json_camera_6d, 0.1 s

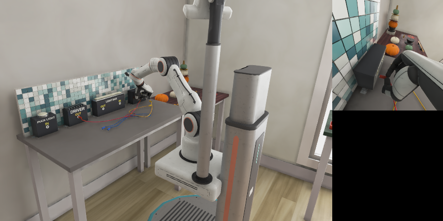R -206 -85 1880, -29 78 55, 67 -25 70, 0, tips 24 53 155, 27 77 157, 9 63 93, -14 60 83, -31 58 75. Base. Camera 615, 2 -94 -35
{"arm": {"position": [-0.206, -0.085, 1.880], "rotation": [-0.685, -0.576, 0.446, 0.666, -0.248, 0.704], "gripper": 0.000, "thumb": [0.024, 0.053, 0.155], "index": [0.027, 0.077, 0.157], "middle": [0.009, 0.063, 0.093], "ring": [-0.014, 0.060, 0.083], "little": [-0.031, 0.058, 0.075]}, "base": [0.000, 0.000, 0.000]}

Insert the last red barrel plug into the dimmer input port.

{"arm": {"position": [-0.210, -0.087, 1.882], "rotation": [-0.686, -0.575, 0.445, 0.665, -0.248, 0.704], "gripper": 0.000, "thumb": [0.024, 0.057, 0.153], "index": [0.027, 0.073, 0.155], "middle": [0.009, 0.063, 0.091], "ring": [-0.014, 0.061, 0.081], "little": [-0.030, 0.059, 0.075]}, "base": [0.000, 0.000, 0.000]}
